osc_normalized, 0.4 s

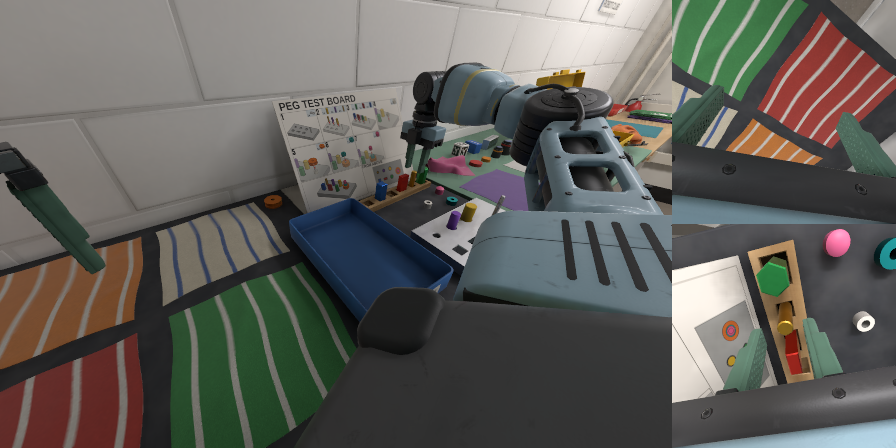R 392 -754 82, 1 -1 -100, -95 32 -1, 37. L 432 -2 239, 0 0 -100, 0 100 0, 110. Base. Head -54 37. Camera 199 -71 368, 46 -65 -60, -81 -58 0

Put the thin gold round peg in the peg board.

[-0.005, -0.001, -0.156, 0.000, 0.000, 0.000, 0.33, 0.000, 0.000, 0.000, 0.000, 0.000, 0.000, -1.00, 0.000, 0.000, 0.000, 0.000, 0.000]
